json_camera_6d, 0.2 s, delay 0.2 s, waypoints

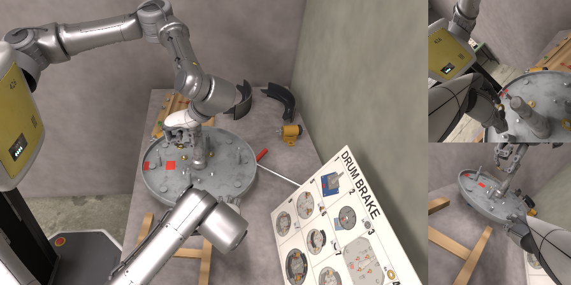R 17 244 827, 0 75 66, 13 -66 74, 39, tips 31 105 101, 29 155 105, 5 165 110, -19 156 105. L -96 8 932, -1 76 65, 96 18 -20, 6, tips 17 -35 123, 18 -68 124, 7 -48 72, -11 -45 64. Base. Camera 804, 0 -76 -65
{"right": {"position": [0.017, 0.244, 0.827], "rotation": [-0.992, -0.085, 0.094, 0.126, -0.657, 0.744], "gripper": 0.039, "thumb": [0.031, 0.105, 0.101], "index": [0.029, 0.155, 0.105], "middle": [0.005, 0.165, 0.110], "ring": [-0.019, 0.156, 0.105]}, "left": {"position": [-0.096, 0.008, 0.932], "rotation": [0.269, -0.628, 0.730, 0.963, 0.183, -0.198], "gripper": 0.006, "thumb": [0.017, -0.035, 0.123], "index": [0.018, -0.068, 0.124], "middle": [0.007, -0.048, 0.072], "ring": [-0.011, -0.045, 0.064]}, "base": [0.000, 0.000, 0.000]}

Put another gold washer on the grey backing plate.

{"right": {"position": [0.017, 0.244, 0.827], "rotation": [-0.992, -0.084, 0.094, 0.126, -0.652, 0.748], "gripper": 0.038, "thumb": [0.031, 0.105, 0.101], "index": [0.029, 0.155, 0.105], "middle": [0.005, 0.164, 0.111], "ring": [-0.019, 0.156, 0.106]}, "left": {"position": [-0.096, 0.060, 0.976], "rotation": [0.268, -0.628, 0.731, 0.963, 0.178, -0.200], "gripper": 0.000, "thumb": [0.017, -0.040, 0.121], "index": [0.019, -0.062, 0.122], "middle": [0.007, -0.048, 0.072], "ring": [-0.011, -0.045, 0.063]}, "base": [0.000, 0.000, 0.000]}
